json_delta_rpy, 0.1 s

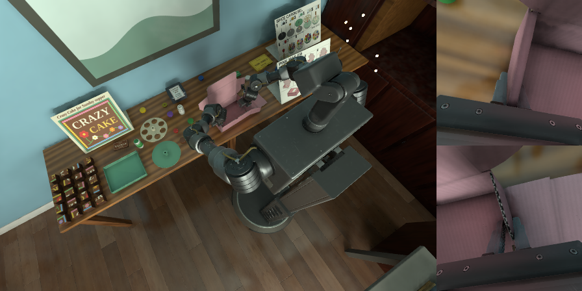R 575 -171 20, 35 0 -94, -1 -100 -1, 16. L 569 68 19, 37 0 -93, -2 -100 -1, 9. Base. Camera -62 404 1219, 36 -19 -91, -58 -81 -6

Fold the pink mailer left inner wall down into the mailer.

{"right": {"position": {"x": 1.6, "y": -0.8, "z": -0.8}}, "left": {"grip": 0.07}}
